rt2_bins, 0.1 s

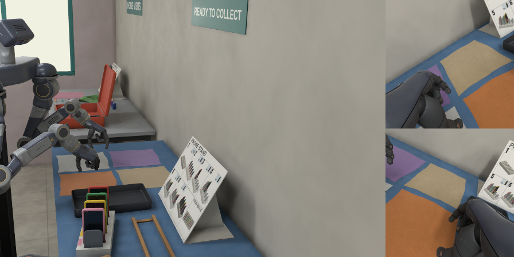R 386 -3 105, -13 24 -96, 88 47 0, 35, tips 15 12 125, 15 82 125, 6 43 74, -10 40 66, -21 39 60. L 337 228 125, 13 -19 -97, -91 -41 -4, 35, tips 15 -12 124, 15 -81 125, 6 -44 74, -10 -40 66, -22 -39 60. Base. Camera 1176 -1644 820, -19 94 -28, 98 21 4

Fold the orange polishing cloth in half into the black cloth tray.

0 128 129 120 128 128 128 161 128 128 128 128 128 128 128 128 128 128 128 128 128 128 128 125 116 121 125 130 131 161 128 128 128 128 128 128 128 128 128 128 128 128 128 128 128 128 128 128
